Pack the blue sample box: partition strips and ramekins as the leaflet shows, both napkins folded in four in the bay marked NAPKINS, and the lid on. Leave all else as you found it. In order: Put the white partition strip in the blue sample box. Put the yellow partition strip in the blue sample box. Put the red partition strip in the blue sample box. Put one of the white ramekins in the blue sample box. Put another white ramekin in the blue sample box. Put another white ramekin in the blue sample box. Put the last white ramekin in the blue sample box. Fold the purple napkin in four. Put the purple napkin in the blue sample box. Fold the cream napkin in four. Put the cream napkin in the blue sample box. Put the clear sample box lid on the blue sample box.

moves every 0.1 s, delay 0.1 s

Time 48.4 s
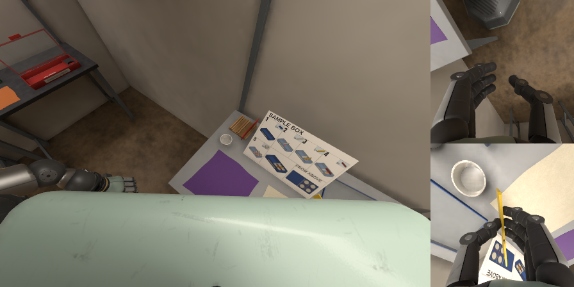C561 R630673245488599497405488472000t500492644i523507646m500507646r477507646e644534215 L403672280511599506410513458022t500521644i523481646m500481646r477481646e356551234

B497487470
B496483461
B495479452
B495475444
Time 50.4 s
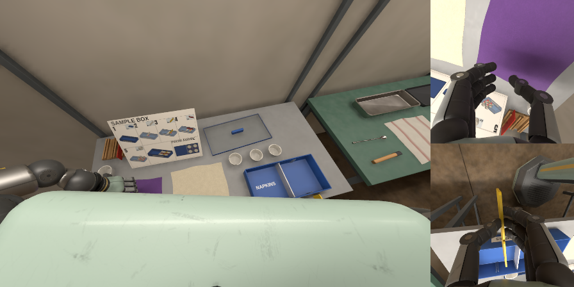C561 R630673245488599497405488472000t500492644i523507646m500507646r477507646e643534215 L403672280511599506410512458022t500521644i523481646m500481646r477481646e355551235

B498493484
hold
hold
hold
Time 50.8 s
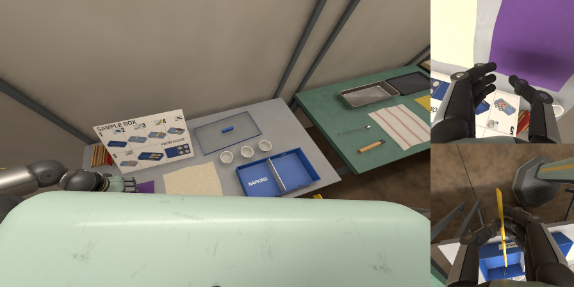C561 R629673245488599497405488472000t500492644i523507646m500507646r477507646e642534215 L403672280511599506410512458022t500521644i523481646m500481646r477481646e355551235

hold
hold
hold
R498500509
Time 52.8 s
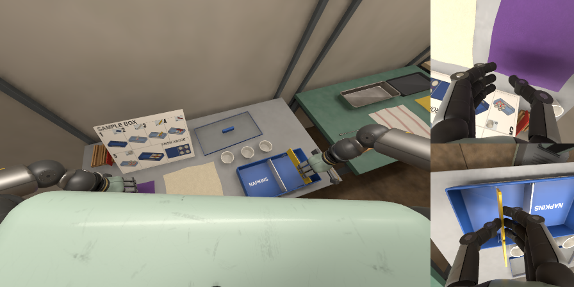C561 R612673304488599496405488470000t500492644i523507646m500507646r477507646e646561250 L403672280511599506410513458022t500521644i523481646m500481646r477481646e356551234

hold
R504501500495500499500
R507503501491500499500e494508523
R504508502493500499500
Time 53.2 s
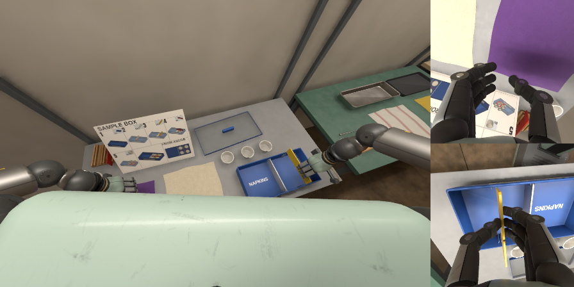C561 R613673304489599494405487471000t500492644i523507646m500507646r477507646e645562252 L403672280511599506410513458022t500521644i523481646m500481646r477481646e356551234

R501512502496500499500
R499510501
R498504503
R499507499505500501500
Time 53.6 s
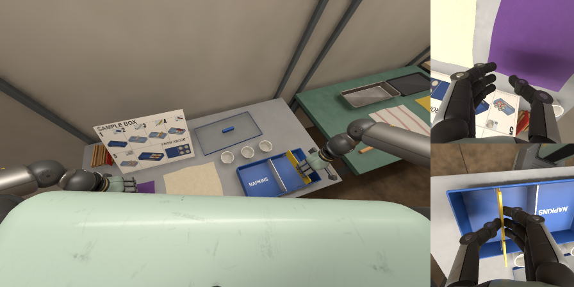C561 R614677305489598486405486472000t500492644i523507646m500507646r477507646e643565258 L403672280511599506410513458022t500521644i523481646m500481646r477481646e356551233

R501513496509500503500
R502519494508500502500
R501521496504500501500
R500522498
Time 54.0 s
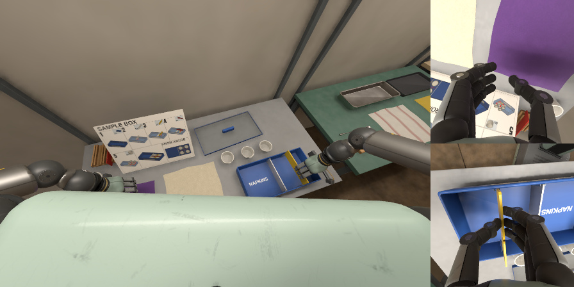C561 R614683305487599495405486471000t500492644i523507646m500507646r477507646e644566255 L403672280511599506410513458022t500521644i523481646m500481646r477481646e356551234

R500522499
R500518499
R500512498
R499505498501500500500
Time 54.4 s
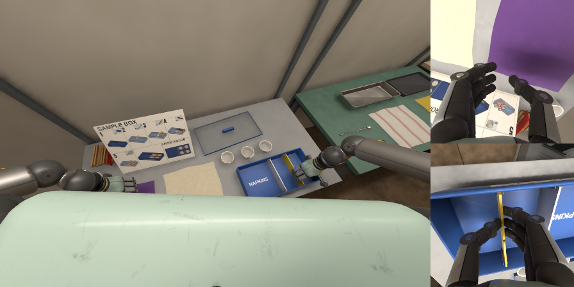C561 R614692304487599495405486470000t500492644i523507646m500507646r477507646e642570257 L403672280511599506410513458022t500521644i523481646m500481646r477481646e356551234

R500501498
hold
R500501499
Rt500521488i500487493m500486493r500487493
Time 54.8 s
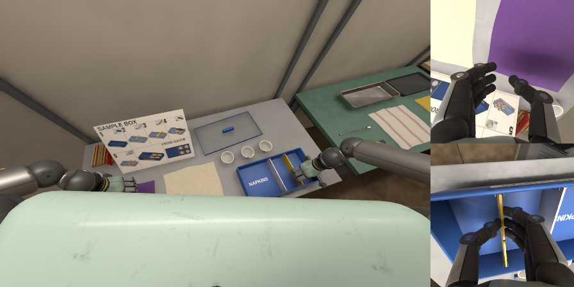C561 R614693305487599496405486470000t500492644i523507646m500507646r477507646e642571257 L403672280511599506410513458022t500521644i523481646m500481646r477481646e356551234

Rt500508497i500495498m500495498r500495498
Rt500499500i500500501m500501500r500500501
Ri500501500r500501500
Rt500499500
Ri500501499m500501499r500501499
Rt500498500i500503500m500503500r500503500
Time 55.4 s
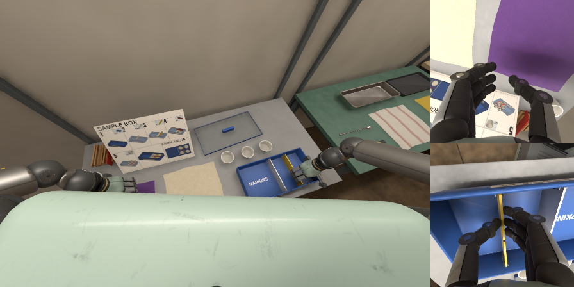C561 R614694304487599496405486470002t500490644i523509646m500509646r477509646e642571257 L403672280511599506410513458022t500521644i523481646m500481646r477481646e356551234

Rt500493500i500508500m500508500r500507500
Rt500488499i500509500m500509500r500509500
Rt500492500m500507500
hold
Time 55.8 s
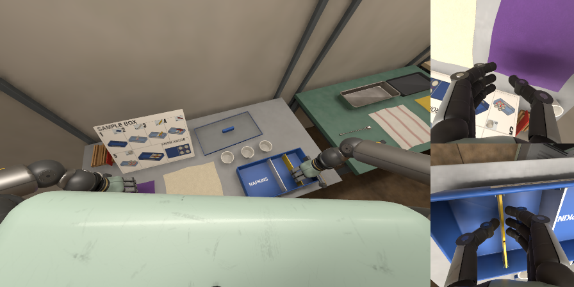C561 R614694304487599496405486470013t500484644i523515646m500515646r477515646e642571257 L403672280511599506410513458022t500521644i523481646m500481646r477481646e356551234

Rr500502501
hold
hold
R500490499 L490500505t500501500i500499500m500499500r500499500
R500479499 L478501511
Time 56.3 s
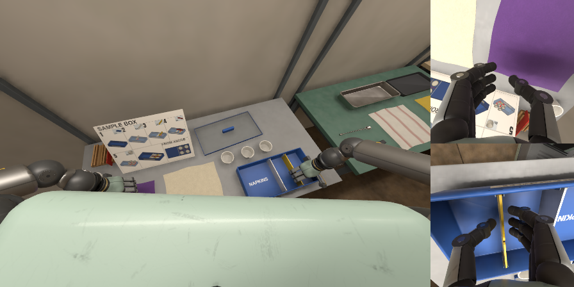C561 R614694304487599496405486470021t500480644i523519646m500519646r477519647e642571257 L403672280511599506410513458022t500521644i523481646m500481646r477481646e356551234

R500469499 L465502517
R499463498 L456502522
R495464486 L452502525
R491470474 L452502526
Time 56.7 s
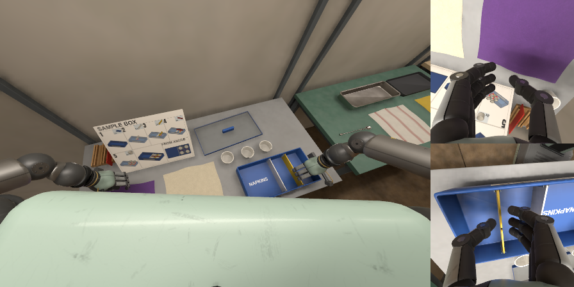C561 R614682304487599496405486470021t500480644i523519646m500519646r477519647e644565253 L389673288511599506410513458024t500522644i523480646m500480646r477480646e356550234

R488479461 L451502526
R486489454 L452503525
R486495454 L454503525
R486496455 L453502528
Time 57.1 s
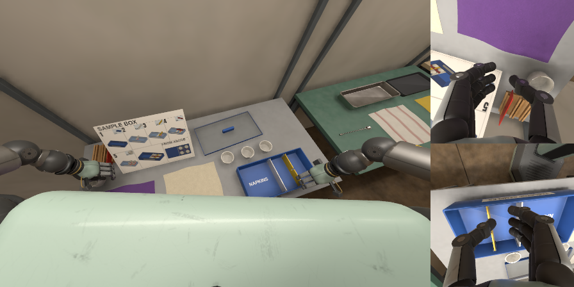C561 R609673289487599496405487470021t500480644i523519646m500519646r477519647e647556241 L369674299512599506410513458024t500522644i523480646m500480646r477480646e356552240

R489496466 L458502534500503500500
R493497477 L464503539500507501500
R497499489 L473502545500510501500e510510550
R499500496 L482502547500512501500
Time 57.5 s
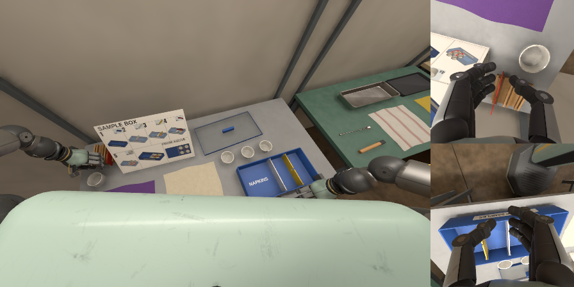C561 R605671275487599496405487470021t500480644i523519646m500519646r477519647e648550234 L351676314512599505408513462024t500522644i523480646m500480646r477480646e357556254

L493500541500510501500
L503501527499505501500
L504500513500502501500
hold
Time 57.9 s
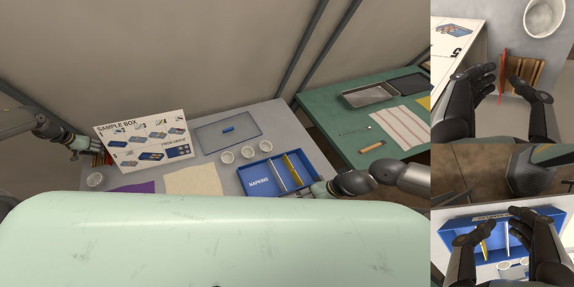C561 R604671273487599496406487470021t500480644i523519646m500519646r477519647e648550232 L347676331513599503404513475024t500522644i523480646m500480646r477480646e363559273

hold
hold
hold
L501499500
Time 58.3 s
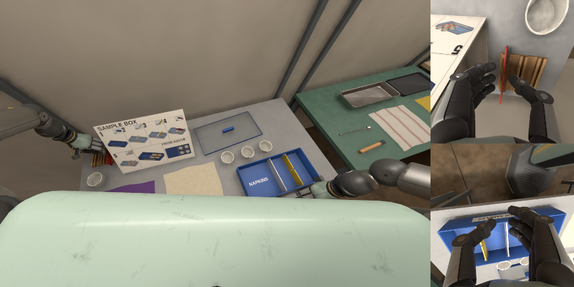C561 R604671274487599496406487470021t500480644i523519646m500519646r477519647e648550233 L347676332512599503404512476024t500522644i523480646m500480646r477480646e364560274

hold
R501500499 L500498499
R501500499 L499499499
hold
